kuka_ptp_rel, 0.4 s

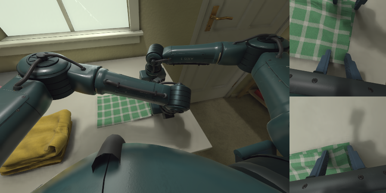R joints 90 37 -99 98 -101 76 64, 504 -148 818, 17 0 -99, -1 -100 0, 45. L joints 90 -14 -103 95 62 -87 112, 365 -151 822, 47 -1 -88, -2 -100 1, 33. Torso joints 302. Base. Head -14 48. Camera 105 -19 1228, 64 -16 -75, -24 -97 0

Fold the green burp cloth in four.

R: PTP_REL {A1 -0.65, A2 -0.27, A3 -0.23, A4 -0.74, A5 -0.43, A6 -0.60, A7 -0.29}
L: PTP_REL {A1 -0.53, A2 -0.01, A3 -0.54, A4 -0.64, A5 -0.46, A6 0.57, A7 -0.30}
